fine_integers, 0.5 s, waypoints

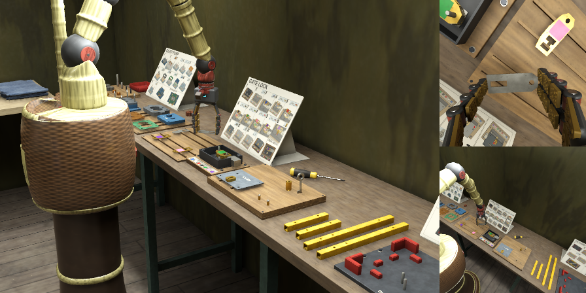R 531 216 87, 0 1 -100, -83 56 0, 78. Base. Camera -19 -1983 801, 25 91 -33, 96 -27 -1
53103,21578,8731,-14680,27757,90,7850,0,0,0

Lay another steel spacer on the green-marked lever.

54942,8024,8577,-6120,30834,-38,6749,11,-13,-2
